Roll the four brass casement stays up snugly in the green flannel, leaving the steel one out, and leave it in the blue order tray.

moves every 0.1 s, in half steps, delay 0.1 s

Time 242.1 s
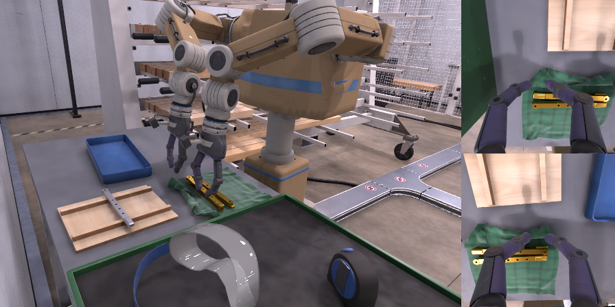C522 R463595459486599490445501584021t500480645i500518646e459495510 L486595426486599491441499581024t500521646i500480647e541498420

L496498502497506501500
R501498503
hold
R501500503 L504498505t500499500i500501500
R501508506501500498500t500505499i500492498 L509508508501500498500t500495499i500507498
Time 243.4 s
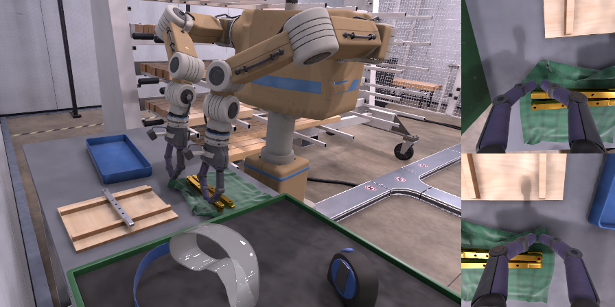C522 R462604462491599494444500583006t500488645i500510646e458505510 L491604430491599494443500582000t500508643i500495643e540505420

R501530506t500506498i500490496 L503528502t500502503i500495504
R498518503499500502500t500502500i500496499 L500518493499500502500t500499500i500502500
R492508504498500503500t500506498i500492496 L497510486498500503500t500504502i500494503
R489502505497500505500t500509496i500488494 L495502479498500503500t500501501i500497502
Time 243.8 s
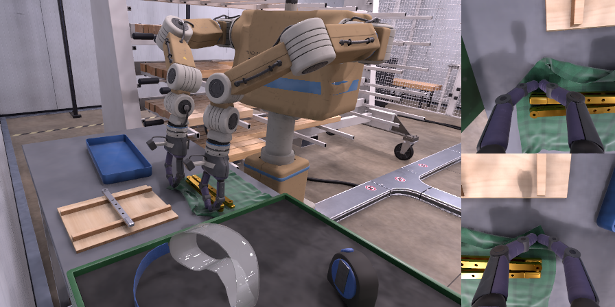C522 R461610462491599494444500583000t500491644i500505644e458509510 L491610430491599494443500582000t500509645i500493645e540508421

R489500505t500508497i500489495 L493498478498500503500
R488498504498500503500t500505498i500493497 L494498477497500505500t500499500i500502500
R488496504497500505500t500503499i500495498 L494498477497500505500t500496498i500507497
R488496504497500505500i500496499 L494498477495500504500t500497499i500505498
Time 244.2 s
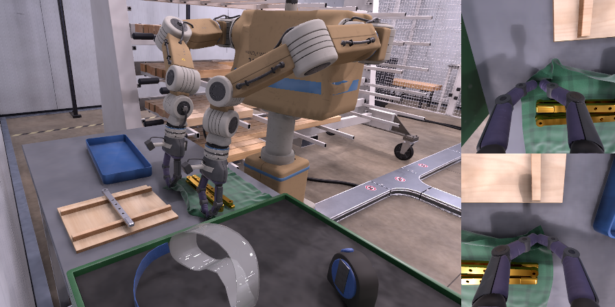C522 R459611462488599492444500583000t500492644i500504644e457509511 L489610425488599492443499582002t500510646i500491646e541509420

R489498505498500503500t500502499i500497499 L494498477495500504500t500499500i500502500
R489498505498500503500t500501500i500498500 L494498477497500505500i500500501
R489498505497500505500i500499500 L494498477
R489496505497500505500t500500501 L493498478498500503500
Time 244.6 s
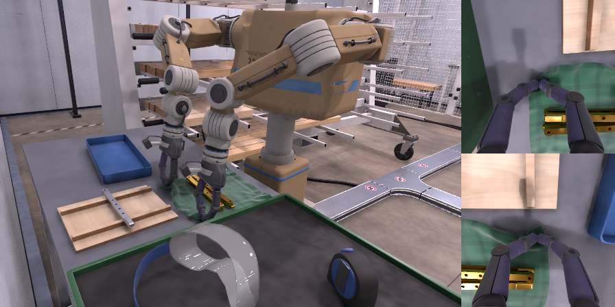C522 R455611463485598490444500583000t500491645i500505645e455508512 L487610419485598490443500582000t500509645i500494646e542509419

R491492503498500503500i500499500 L494492481497500505500i500499500
R494478498t500499500i500502500 L495478494t500501501i500498500
R501462496t500496500i500507501 L495462504t500505501i500494501
R503454495t500494500i500510501 L494454508t500507501i500492501
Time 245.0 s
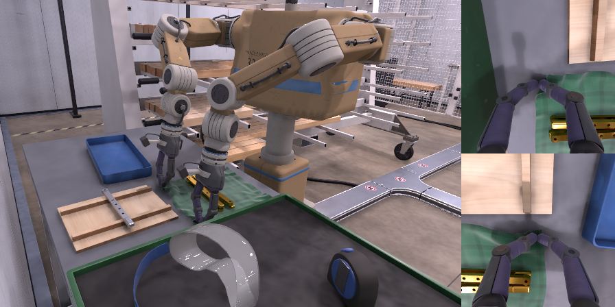C522 R454609463483598489444500583000t500490646i500506645e454507513 L486609415483598489443500582000t500509645i500493646e543508418

R503456495t500493501i500510502 L496456509t500507500i500492500
R503458495t500494501i500508501 L496458509t500506500i500493500
R502462497 L497462508
R503478499t500498500i500502500 L498478506
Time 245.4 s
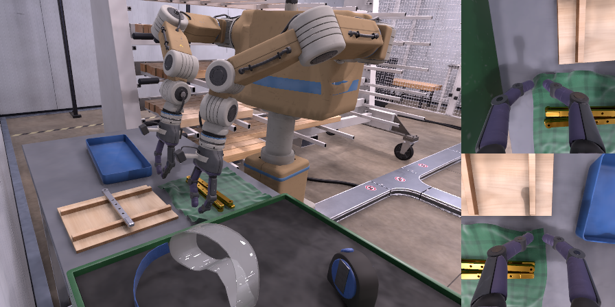C522 R454600461483598488443500582016t500483646i500516647e455500513 L484600417483598488443500582015t500517646i500485647e543502418

hold
hold
hold
L515500527503500495500e493496507
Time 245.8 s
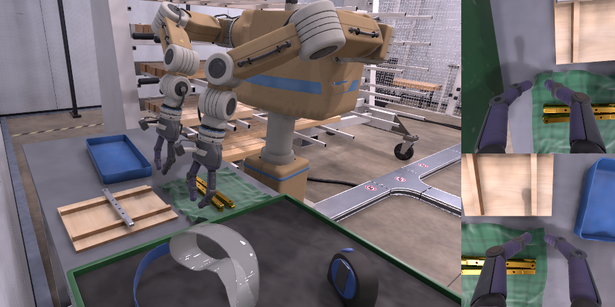C522 R454597460483598489444500583020t500481646i500518647e455499513 L484597417483598488443500582020t500519646i500482647e543500418

Re497510501 L529500554507500490500
L538502572508502488500
L541504584509502484500
L544502588510502482500
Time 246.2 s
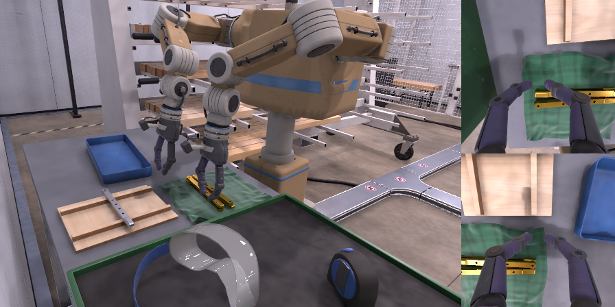C522 R454597460483598489444500583020t500481646i500518647e454500513 L490598429490599493444500583020t500519646i500482647e542499419

L543506586511502484500
L539516578510502485500
L533528562508502488500
L519536535
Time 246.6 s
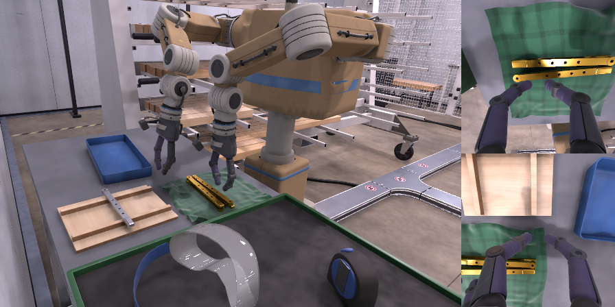C522 R454597460483598489444500583020t500481646i500518647e454500513 L499601447501600501445500584020t500519646i500482647e538501423

L506538512502500497500
L499532502
L495520497
L493508495
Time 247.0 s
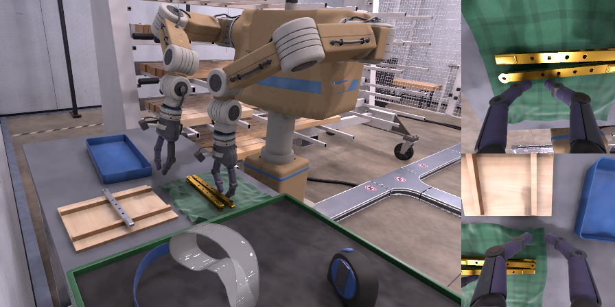C522 R454597460483598489444500583020t500481646i500518647e454500513 L500610449503600502445500584020t500519646i500482647e536508426

L492500494
L490496493
L492496494
L502494501499500502500
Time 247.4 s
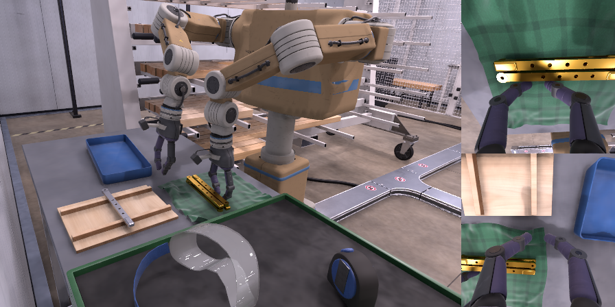C522 R454597460483598489444500583020t500481646i500518647e454500513 L498610448503600502445500584020t500519646i500482647e535509426

L510486507
L510472507
L505462503
L503462502
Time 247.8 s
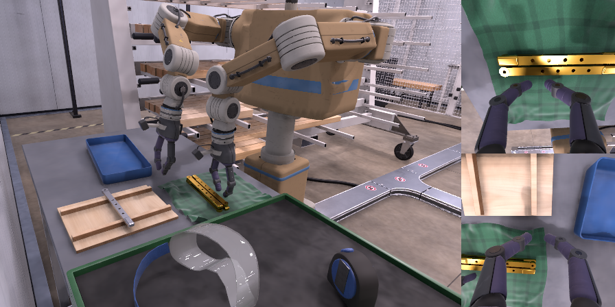C522 R454597460483598489444500583020t500481646i500518647e454500513 L499605449502600502445500584020t500519646i500482647e536505425

L502468501
L502480501
hold
hold
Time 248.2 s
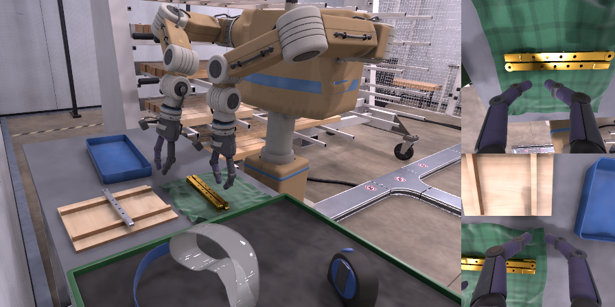C522 R454597460483598489444500583020t500481646i500518647e454500513 L499601448502600502445500584020t500519646i500482647e537502424

hold
R506500499t500498500i500503500 L489496485498500503500t500502500i500497500
R511502495t500495500i500505500 L474496467494500508500t500505500i500495500
R513502492i500505500 L468494458492500512500
R515502493499502502500t500495500i500505500 L466494457492500512500t500505500i500495500
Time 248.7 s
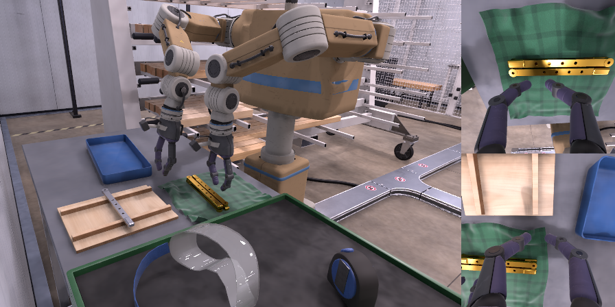C522 R455598460483598489443500582024t500479646i500520647e455500512 L496601445500600500445500584024t500521646i500480647e537502424

R513502495t500496500i500504500 L466494457492500512500t500504500i500496500
R512502494500502500500t500495500i500505500 L466496457492500512500t500505500i500495500
R512502494i500505500 L467496456492500512500i500495500
R513500495t500495500i500505500 L466494457493500514500t500504500i500495500
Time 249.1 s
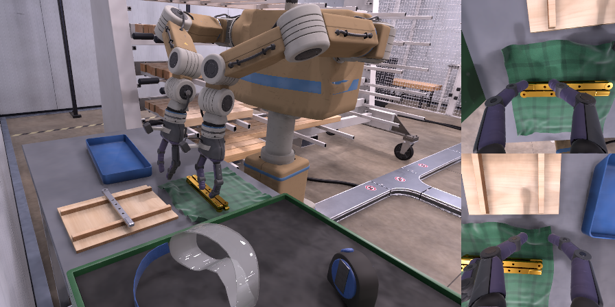C522 R457599458483598489445500583035t500473646i500525647e458502510 L488600434492600494445500584035t500527646i500475647e537502424

R512500494i500504500 L470494460494500513500t500503500i500496500
R511502495500502500500 L473496465493500510500
L483496479495500507500
R503498502
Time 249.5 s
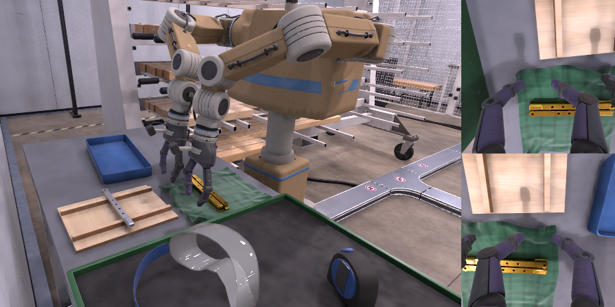C522 R460600456483598489445499584045t500469646i500530647e461503509 L480600425484598490445500584044t500531646i500470647e538502423

hold
hold
hold
R501512503 L502512504
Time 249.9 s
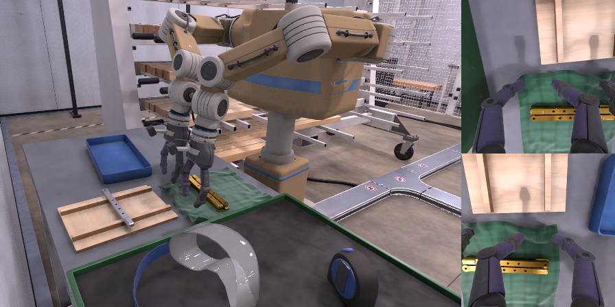C522 R460600456483598489445499584046t500468646i500531647e461503508 L479600424482598489445500584045t500531646i500469647e538502423

R501528503 L502530504
R501536503499502502500 L502538501500502500500
R501536503 L501536503
R502532501e506536502 L501530503
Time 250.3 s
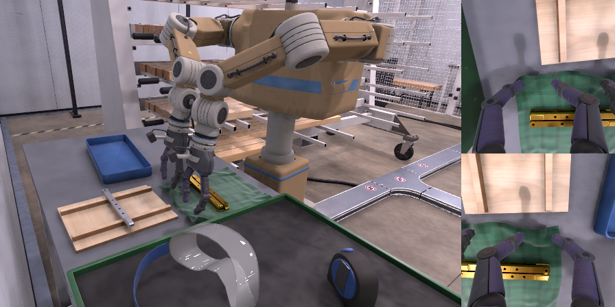C522 R460605456482598489446499584046t500468646i500531647e462507508 L479605424483598489446500584045t500531646i500469647e537506424

R501522503e503530502 L502522501
R501512506e502520501 L502510501
L502502504
hold
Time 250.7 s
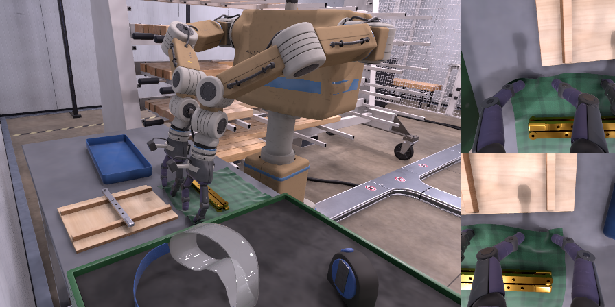C522 R460610456482598489446500584046t500468646i500531646e462512508 L479610424482598489446500584045t500531646i500469646e536510425

L503502502500500500500t500501500
hold
Ri500501500
L502500504i500499500
R502500504t500505500i500496500 Lt500495500i500504500
hold
Rt500505500 Lt500495500
Rt500505500i500496500 Lt500495500i500504500
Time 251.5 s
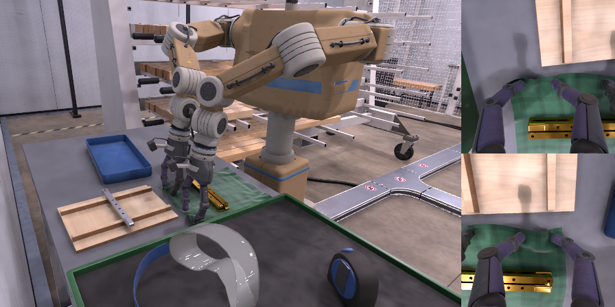C522 R460610456482598489446500584042t500470646i500529646e462512508 L479610424482598489446500584041t500529646i500471646e536510425

Rt500506500i500496501 Lt500495500i500504500
Ri500496500 Lt500494500i500504501
Rt500506499i500495500 Lt500494499i500504500
Rt500507499i500495500 Lt500494499i500505500
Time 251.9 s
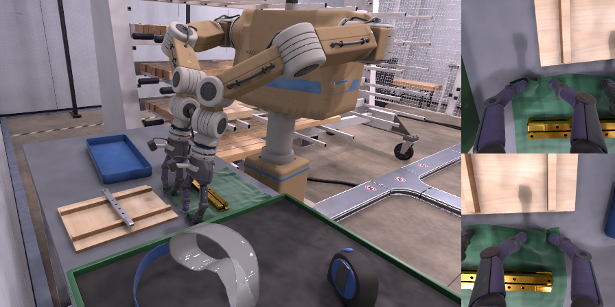C522 R460610455482598488446500584036t500473647i500525647e462512508 L479610424482598489446499584034t500526647i500475646e536510425

Ri500495500 Lt500494500i500505500
Ri500495500 Lt500499500i500505500
Rt500506500i500495500 Li500505500
Ri500495500 Li500505500
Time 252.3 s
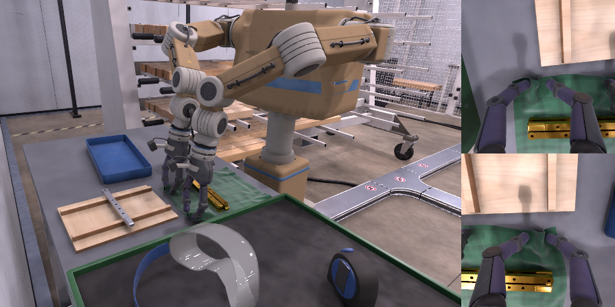C522 R460610455482598488446500584026t500477646i500519647e462512508 L479610424482598489446499584025t500522646i500480647e536510425

Rt500506499i500495500 Li500505500
Rt500507499i500495500 Li500505500
R498502506t500507499i500495500 Li500505500
Ri500495500 Li500505500
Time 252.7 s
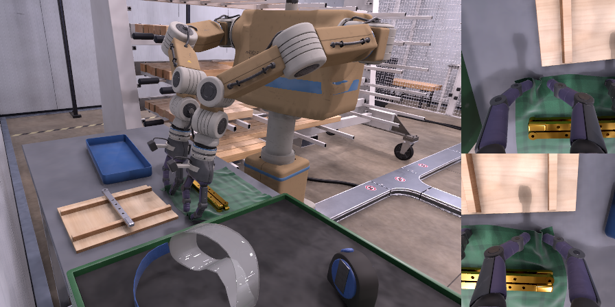C522 R460610455482598488446500584018t500479647i500513647e462512508 L479610424482598489446499584022t500523646i500485647e536510425

Rt500501499i500495500 Li500505500
Ri500495500 Li500505500
Ri500495500 Li500505500
Ri500495500 Li500505500
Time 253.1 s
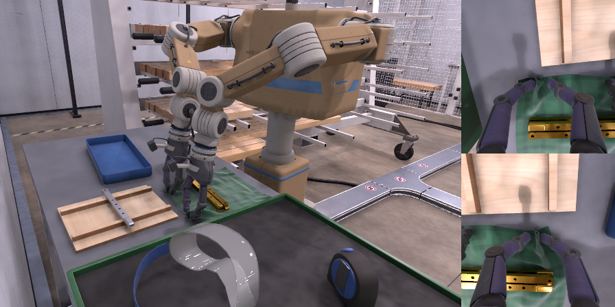C522 R460610455482598488446500584013t500479646i500509647e462512508 L479610424482598489446499584018t500524646i500489647e536510425

Rt500501500i500495500 Li500505500
Ri500495500 Li500505500
Rt500506498i500494497 Li500505500
Rt500516494i500481489 Li500505500
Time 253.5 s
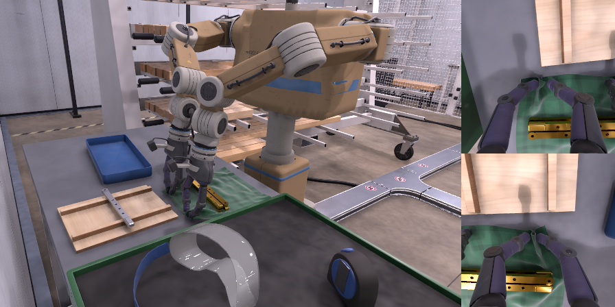C522 R460610455482598488446500584008t500478646i500503647e462512508 L479610424482598489446499584012t500524646i500494647e536510425

Rt500525489i500472480 Lt500494499i500507497
Rt500524489i500472479 Lt500484495i500519489
Lt500475490i500529480
Lt500476489i500528480
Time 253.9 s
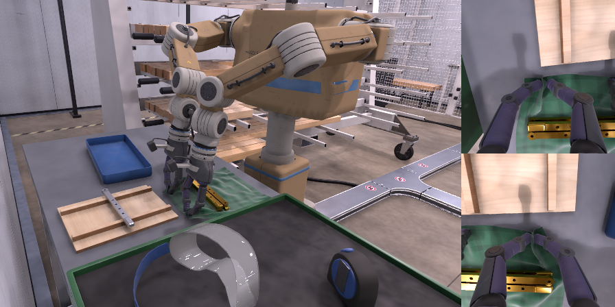C522 R460611455482598489446500584000t500482645i500498644e462513508 L479610424482598489446499584001t500520646i500502644e536510425

Lt500476489
Ri500472480
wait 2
R514488512 L516488509
R527478521500502500500e486494510 L530476516498502499500
R536470525t500521491i500475483e484494509 L537470523t500479491i500524483
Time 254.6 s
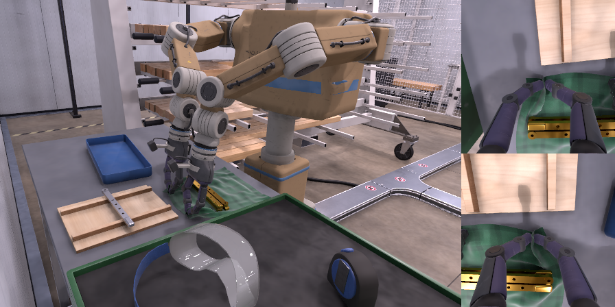C522 R462609457482598489446500584000t500483645i500498644e461511509 L481609425482598489446500584000t500519645i500503644e538508423

R540470527t500517493i500479487 L542470527t500482493i500520487e515470481
R543476530t500519491i500476484 L544476528t500480491i500523484
R542482527t500522490i500473481 L544480528t500477490i500526481
R541488526t500517493i500480487 L541488526t500479491i500525483
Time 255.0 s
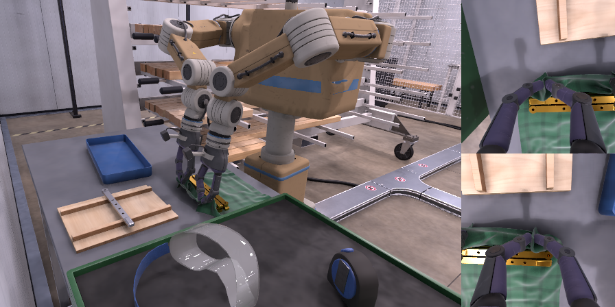C522 R470604462482598488447500585000t500483645i500499644e459509510 L490604431482598489447500585000t500519645i500503644e542502419

R537494523t500514495i500484491e510492492 L537494523t500482493i500520487
R533500523t500510497i500488494e509494494 L534500521t500483493i500519488
R528502519i500489494e508504496 L526502518t500487495i500514492
R516500511t500507497i500495496 L515500513t500490497i500507496
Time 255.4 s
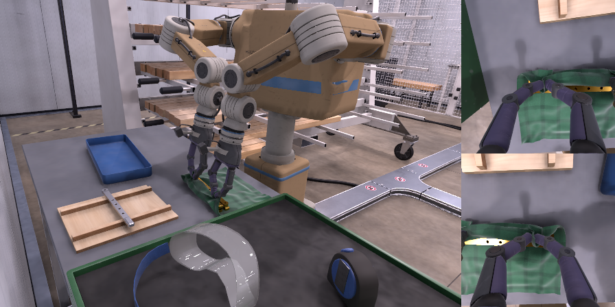C522 R477604466482598488447500585000t500483646i500499645e460508509 L497603435482598489447500585000t500519645i500503644e544502417

R505498506t500502499i500508500 Lt500495499i500491500
Rt500499500i500517502 Lt500499500i500481502
Rt500497501i500518502 Lt500501501i500480503
Rt500497501 Li500485502
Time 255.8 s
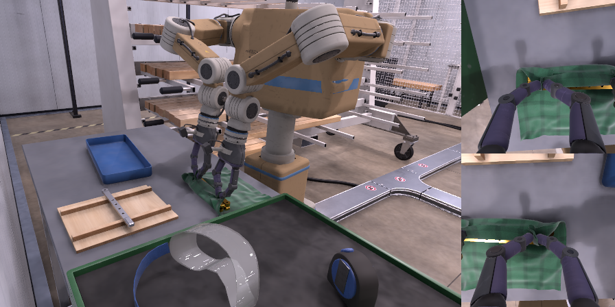C522 R479604468482598489447500585005t500484645i500506645e461508509 L499604436482598489447500585004t500516645i500495644e544502417

Ri500506501 Li500494501
hold
hold
hold
R513486509502502497500t500498500i500502500 L513486509501500498500t500502500i500498500
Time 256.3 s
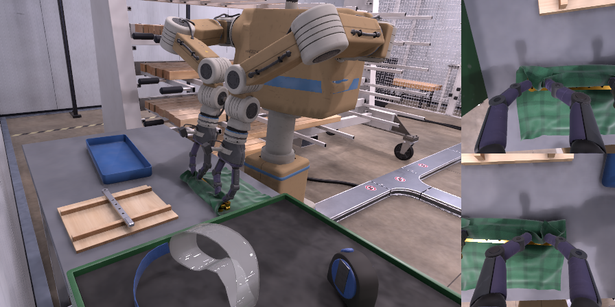C522 R479604468482598489447500585021t500481646i500518647e461508509 L498604436482598489447500585020t500519646i500482647e544502417

R526476518505500493500t500496500i500505500 L527474517503500495500t500505500i500495500
R533474525506500492500t500496500 L536474522506500492500
R536478529507500490500t500495500i500505500e496484502 L538478529507500490500t500505500i500495500
R539482532507500486500t500496500i500504500e492486504 L542482531507500486500i500496500
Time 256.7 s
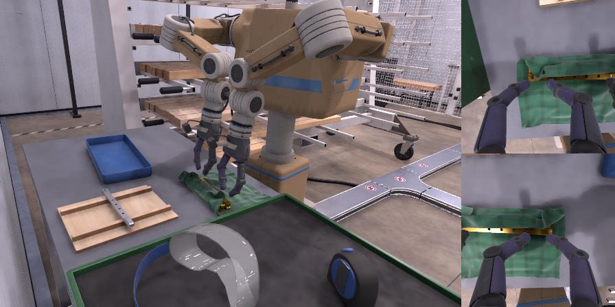C522 R484600471486599491447500585027t500478646i500522647e460506509 L503600439485599491447500585028t500523646i500478647e545499416

R541486536509498484500t500495500i500505500e488496506 L543486532509498484500t500505500i500495500
R541488536510498485500e495492504 L545488533507498486500
R543488537511498484500t500495500i500505500e496484502 L548488533509500487500t500505500i500495500
R541488536511500484500e495488504 L544488531509500487500i500496500
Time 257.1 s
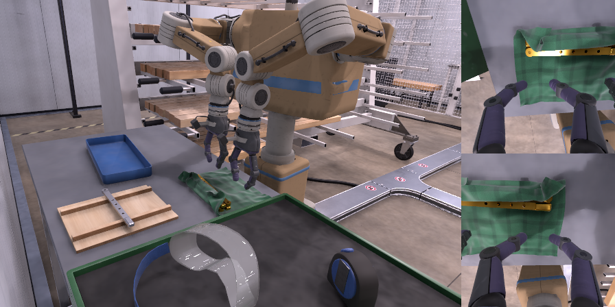C522 R493597478496600498446500584038t500472646i500527647e459504510 L513597446495600497446500584038t500528646i500473647e546497416

R539490534511500484500t500495500i500505500e489502505 L543490532509498484500t500505500i500495500
R538490533510498485500 L542490531507498486500
R533490530509498487500 L537490528508500488500
R521492519 L522492518506500492500
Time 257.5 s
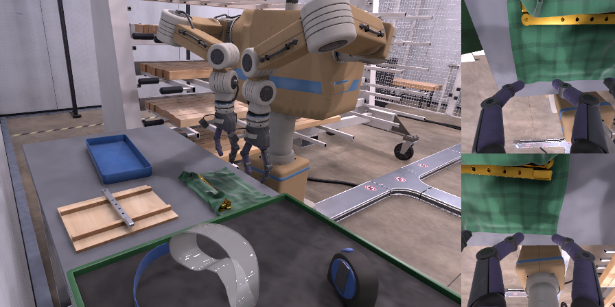C522 R501595485508600505446500584048t500467646i500532647e458503510 L523595453505600503445500584048t500533646i500468647e547496415

hold
hold
L502498501
R498498499t500501500i500498500 L498498499499500502500t500498500i500502500
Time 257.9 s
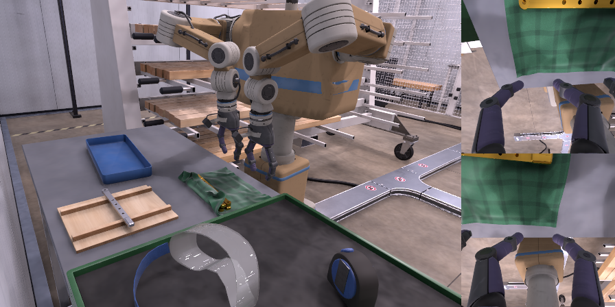C522 R504595488511599508445499584049t500467646i500533647e457503511 L525595455509599506445500584049t500534646i500467647e547496415

R479500488497500505500t500504499i500493498 L477498487497500505500t500495499i500507499
R456500472492502512500t500504500i500496500 L453498473493500510500t500496500i500504500
R435500457489502516500t500506499i500491498 L432500458490502515500t500494499i500508499
R420500450486500520500t500503500i500498500 L420500450488502518500t500496500i500503500e492492509
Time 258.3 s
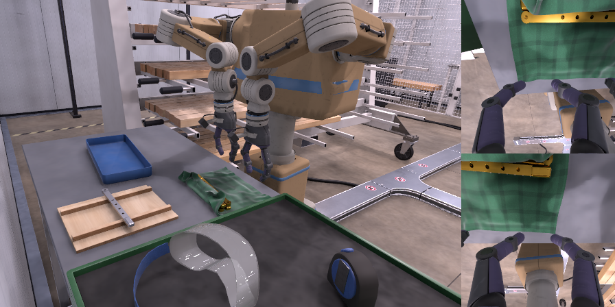C522 R499595484507600505446499584042t500470646i500528646e457503511 L520595451505600504445500584041t500530646i500472646e547496415

R415500447485500521500t500504500i500494499 L417500448486500520500t500495499i500508498
R419500449485502521500t500509498i500487497 L418500450488500521500t500498500i500501500
R433500456486502520500t500501500i500498500 L427500457489502519500t500496499i500506499
R449500468490500515500t500507498i500490497 L448500466491502513500t500501501i500498501
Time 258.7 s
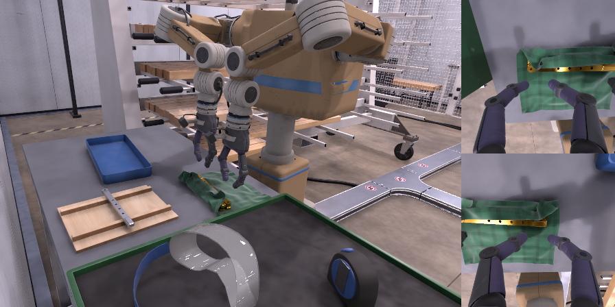C522 R481596472493600495447500585029t500475645i500521645e457500511 L502595439492600495446500584031t500525645i500478645e544496417

R471498482493500510500t500498501i500506502 L471500482494500508500t500497499i500505499
Rt500498501 L491498496t500501501i500497501
hold
hold
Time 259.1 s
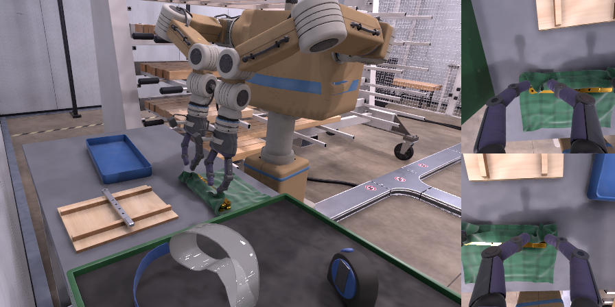C522 R473596467485598491447500585029t500476645i500522646e457500511 L494596434486599491447500584028t500524646i500479646e543497418

R508506506503500495500 L506504509503500495500
R514514507508500488500 L511512515508500488500
R514522507508500488500 L510520517508500488500
R510526507505500489500 L510526514506500492500
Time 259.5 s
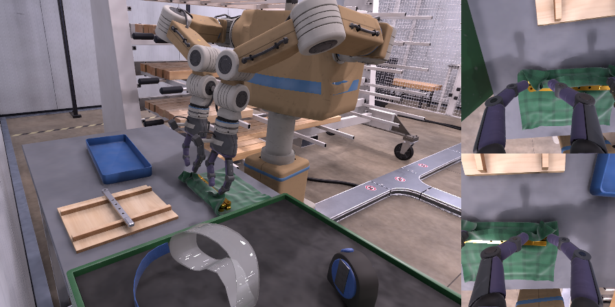C522 R475598468489599494447500585031t500475646i500523646e457501511 L495597435490599494446500584032t500525646i500476646e542498419

R507526505 L508526510503500495500
R502520504 L504520505
R502512504 L503510502
L502502501
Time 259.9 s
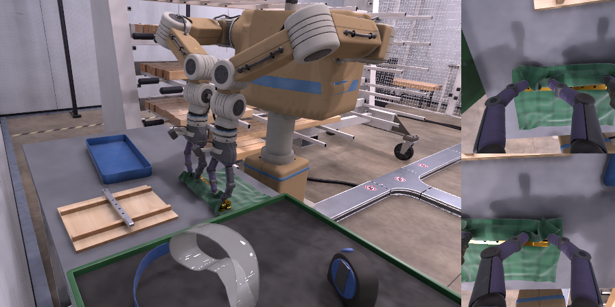C522 R476604468494600496447500585031t500475646i500523646e458506510 L496603437494600497446499584032t500525646i500476646e541502420

hold
Rt500504500i500496500 Lt500495500i500505500
hold
Rt500504500i500496500 Lt500495500
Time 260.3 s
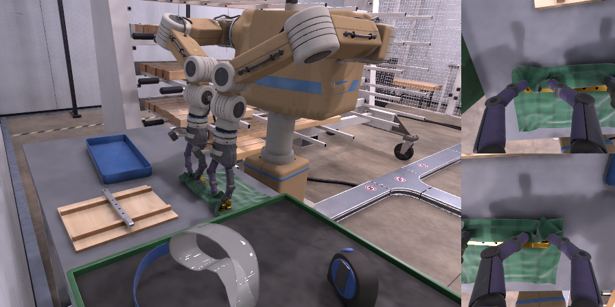C522 R476604468494600496447500585030t500476646i500523646e457506511 L496604437494600497446499584030t500524646i500477646e541502420

Rt500504500i500496500 Lt500495500i500505500
Rt500504500i500496500 Lt500495500i500505500
Rt500504500i500496500 Lt500495500i500505500
Rt500504500i500496500 Lt500495500i500505500
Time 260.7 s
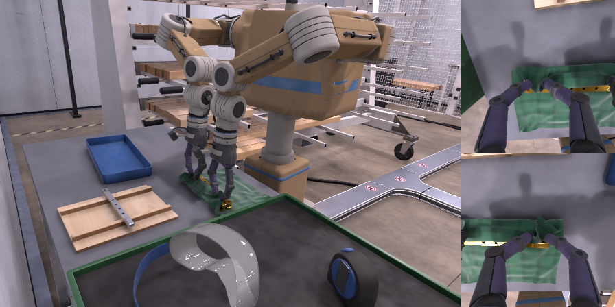C522 R476604468494600496447500585020t500482646i500518646e457506511 L496604437494600497446499584017t500517646i500483647e541502420

Rt500504500i500496500 Lt500495500i500505500
Rt500504500i500496500 Lt500495500i500505500
Rt500504500i500496500 Lt500495500i500505500
Rt500504500i500496500 Lt500494500i500505500
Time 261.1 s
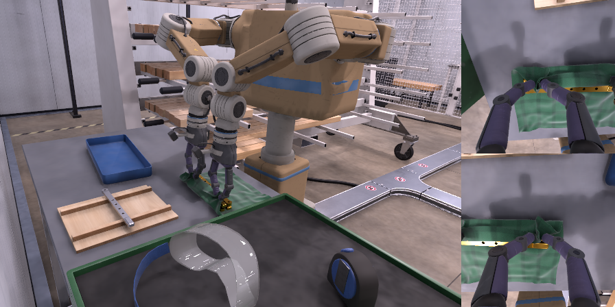C522 R476604468494600496447500585010t500486646i500513646e457506511 L496604437494600497446499584006t500511646i500488647e541502420

Rt500504500i500496500 Lt500494500i500505500
Rt500504500i500495500 Lt500494500i500506500
Rt500505500i500495500 Lt500493499i500507499
Rt500505500i500495500 Lt500497498i500506498
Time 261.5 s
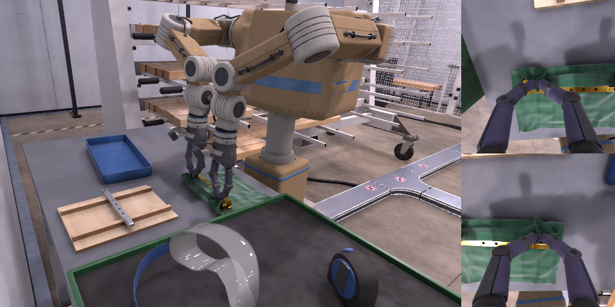C522 R476604468494600496447500585003t500490646i500509647e457506511 L496604437494600497446499584000t500507648i500490648e541502420

Rt500506500i500494500 Lt500486493i500518491
Rt500502499i500493499 Lt500477487i500530482
Rt500507497i500491496 Lt500470482i500538474
Rt500518492i500477488
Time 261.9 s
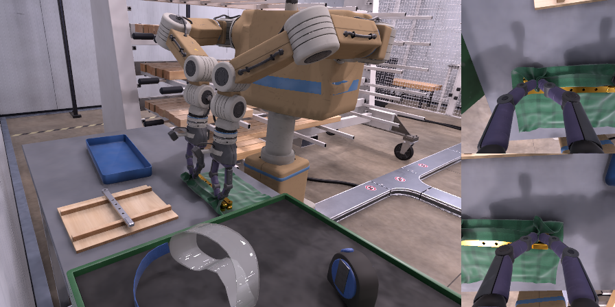C522 R476604468494600496447500585000t500491648i500508648e457506511 L496604437494600497446499584000t500507648i500492648e541502420

Rt500527485i500467478
Rt500529483i500462474 Li500538475
hold
Ri500463475
hold
